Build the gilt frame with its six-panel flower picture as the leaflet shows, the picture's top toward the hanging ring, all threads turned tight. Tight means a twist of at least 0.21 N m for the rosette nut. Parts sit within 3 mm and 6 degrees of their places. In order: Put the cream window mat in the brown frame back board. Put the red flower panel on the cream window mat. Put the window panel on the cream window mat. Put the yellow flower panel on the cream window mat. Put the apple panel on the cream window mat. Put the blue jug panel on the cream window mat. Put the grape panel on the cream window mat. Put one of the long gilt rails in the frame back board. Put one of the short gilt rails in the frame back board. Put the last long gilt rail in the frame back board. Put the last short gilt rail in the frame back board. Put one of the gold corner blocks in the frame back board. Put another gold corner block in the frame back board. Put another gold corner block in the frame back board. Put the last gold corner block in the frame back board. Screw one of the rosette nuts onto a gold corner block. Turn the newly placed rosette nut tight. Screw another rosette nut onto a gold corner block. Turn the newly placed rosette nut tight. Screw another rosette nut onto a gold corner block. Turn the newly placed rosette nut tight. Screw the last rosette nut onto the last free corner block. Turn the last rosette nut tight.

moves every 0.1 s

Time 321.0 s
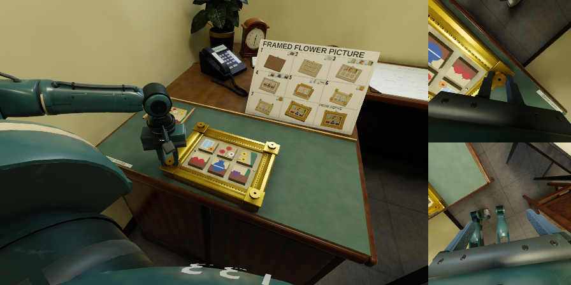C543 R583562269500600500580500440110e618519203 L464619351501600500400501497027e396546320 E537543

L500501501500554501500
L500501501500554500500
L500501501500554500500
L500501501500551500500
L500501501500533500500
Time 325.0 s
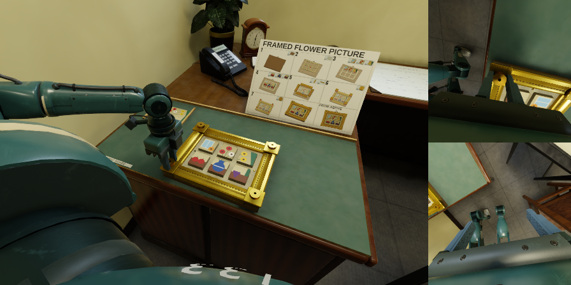C543 R583562269500600500580500440110e618519203 L464620350501600499548500588027e396547320 E537543

L500500500500556500500
L500500500500558500500
L500500500500558500500
L500500500500558500500
L500500500500558500500
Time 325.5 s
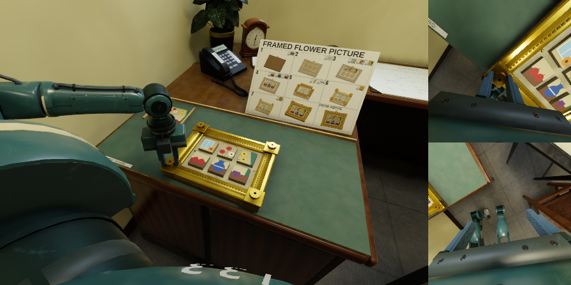C543 R583562269500600500580500440110e618519203 L464620350501600500600499504027e396547320 E537543

L500500500500558500500
L500500500500557500500
L500500500500557500500
L500500500500558501500
L500500500500558501500e500497502
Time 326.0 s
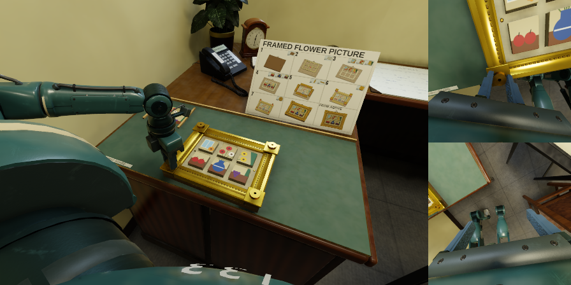C543 R583562269500600500580500440110e618519203 L464620350501600500555499416027e396547320 E537543

L500500500500558500500
L500500500500557500500
L500500500500557500500
L500500500500558500500
L500500500500558500500
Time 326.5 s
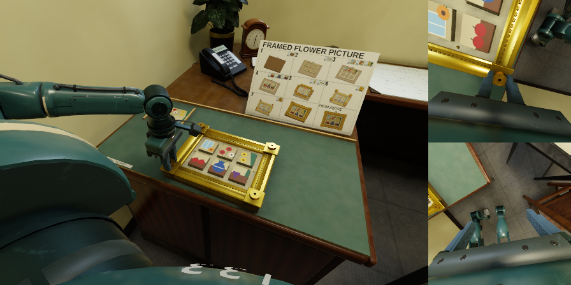C543 R583563269500600500580500440110e618519203 L464620350501600500457500410027e396547320 E537543

L500499500500558500500
L500499500500558500500
L500499500500558501500
L500499500500558501500
L500499500500557500500
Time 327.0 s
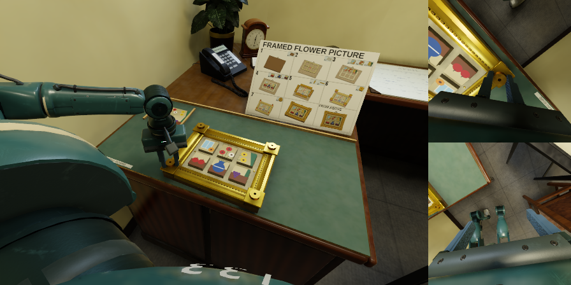C543 R583563269500600500580500440110e618519203 L464620350501600500400501491027e396547320 E537543

L500499500500557500500
L500499500500558500500
L500499500500558500500
L500499500500554501500
L500499500500535501500
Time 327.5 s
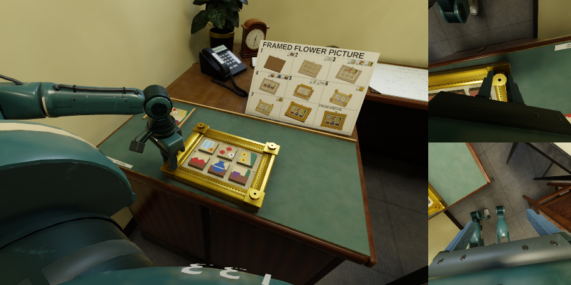C543 R583563269500600500580500440110e618519203 L464620350501600500437501578027e396547320 E537543

hold
L500499500500502500500
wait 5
L500498500
hold
hold
L500498500500492500510
L501498500500482500507
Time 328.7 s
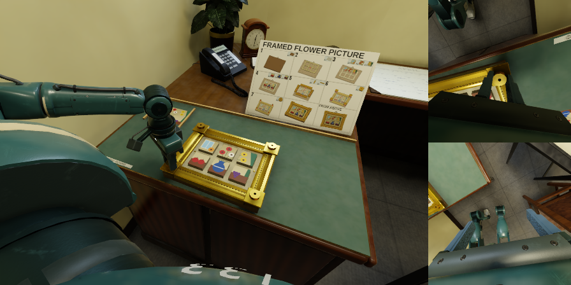C543 R583563269500600500580500440110e618519203 L464620350501600500438501578029e396547320 E537543

L500499500500466500500
L500500499500452500500
L500500500500444500500
L500500500500443500500
L500501500500442500500
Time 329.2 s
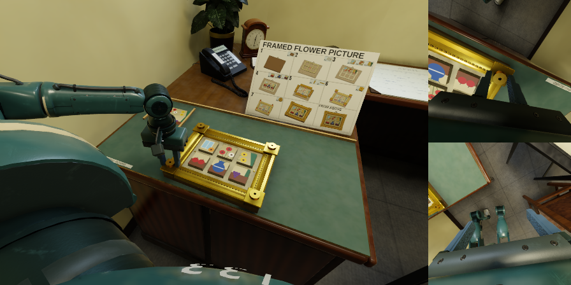C543 R583563269500600500580500440110e618519203 L464620351501600500400501508034e396547320 E537543

L500501500500442500500
L500500500500442500500
L500500500500443500500
L500500499500443500500
L500500499500442500500
